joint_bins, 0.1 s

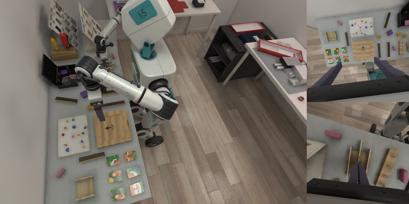R joints 91 83 -105 129 -99 79 -139, 321 -344 29, -1 0 -100, -11 99 0, 3. L joints -18 141 49 87 139 -107 35, 379 275 425, 0 0 -100, 0 -100 0, 128. Torso joints 307. Base. Camera 320 694 1121, -23 -47 -85, -95 29 10

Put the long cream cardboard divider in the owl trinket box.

128 128 128 128 128 129 128 0 128 128 128 128 128 128 128 255 128 128 128 128
